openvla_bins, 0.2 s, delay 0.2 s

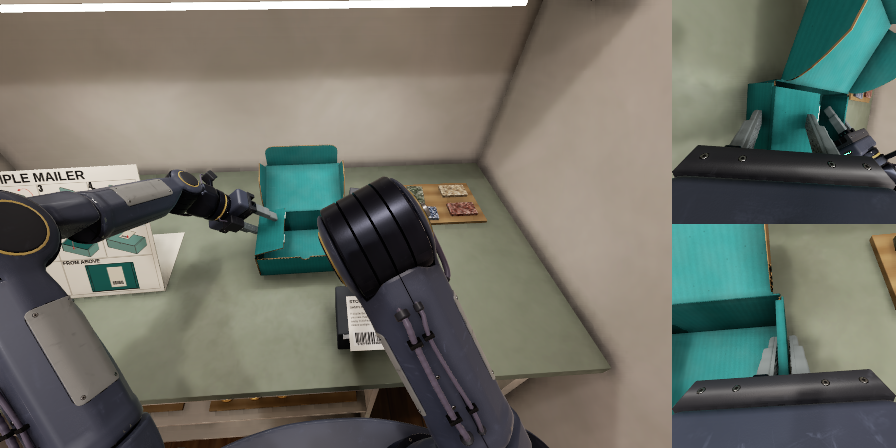R 29 20 827, -6 1 100, 100 -6 7, 13. L -186 -2 775, 57 27 78, 78 -48 -40, 58. Base. Head -4 46. Camera 1505, 0 -69 -72

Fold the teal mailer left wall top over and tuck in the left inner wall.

128 128 128 128 128 128 31 128 131 132 142 98 145 107 128 128 128 128 128
